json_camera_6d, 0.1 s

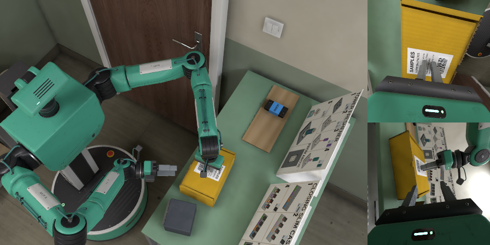R -44 199 1526, 99 4 13, 13 -42 -90, 60. L 108 194 1571, 6 51 86, -89 -36 27, 14. Base. Camera 1567, -3 -49 -87
{"right": {"position": [-0.044, 0.199, 1.526], "rotation": [-0.019, -0.909, 0.417, 0.131, -0.416, -0.900], "gripper": 0.060}, "left": {"position": [0.108, 0.194, 1.571], "rotation": [-0.443, 0.784, -0.435, -0.895, -0.356, 0.270], "gripper": 0.014}, "base": [0.000, 0.000, 0.000]}

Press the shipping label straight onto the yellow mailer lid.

{"right": {"position": [-0.043, 0.200, 1.526], "rotation": [-0.019, -0.909, 0.417, 0.131, -0.416, -0.900], "gripper": 0.063}, "left": {"position": [0.100, 0.186, 1.566], "rotation": [-0.444, 0.782, -0.438, -0.895, -0.358, 0.267], "gripper": 0.014}, "base": [0.000, 0.000, 0.000]}
